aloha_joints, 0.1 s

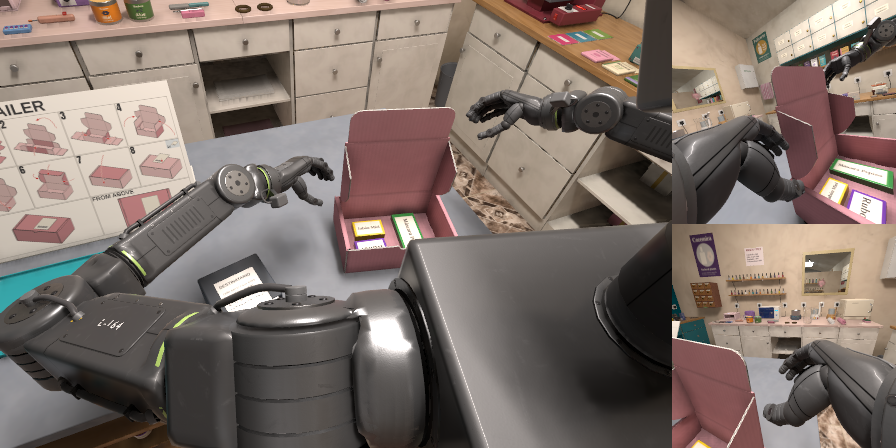R joints 76 64 -81 103 92 -24 40, 581 -170 261, 8 72 -69, 98 7 18, 42, tips 13 12 104, 18 67 105, 3 66 105, -10 67 102, -23 68 92. L joints 38 59 -53 104 112 -24 -19, 520 140 165, 6 -66 -75, -79 42 -44, 42, tips 12 -12 105, 17 -67 105, 3 -67 105, -10 -67 102, -23 -69 91. Torso joints 811. Base. Camera -29 213 685, 65 -12 -75, -13 -99 5
[0.655, 1.032, -0.919, 1.823, 1.949, -0.420, -0.340, 0.52, 0.012, -0.012, 0.105, 0.017, -0.067, 0.105, 0.003, -0.067, 0.105, -0.010, -0.067, 0.102, -0.023, -0.069, 0.091, 1.319, 1.114, -1.417, 1.801, 1.613, -0.417, 0.704, 0.52, 0.013, 0.012, 0.104, 0.018, 0.067, 0.105, 0.003, 0.066, 0.105, -0.010, 0.067, 0.102, -0.023, 0.068, 0.092, 0.811, 0.000, 0.000, 0.000]

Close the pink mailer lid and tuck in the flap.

[0.432, 0.971, -0.689, 1.787, 2.157, -0.666, -1.008, 0.52, 0.013, -0.012, 0.105, 0.017, -0.067, 0.105, 0.003, -0.067, 0.105, -0.010, -0.067, 0.102, -0.023, -0.069, 0.091, 1.423, 1.059, -1.407, 1.832, 1.432, -0.519, 0.979, 0.52, 0.013, 0.012, 0.104, 0.018, 0.067, 0.105, 0.003, 0.067, 0.106, -0.010, 0.067, 0.102, -0.023, 0.068, 0.092, 0.811, 0.000, 0.000, 0.000]
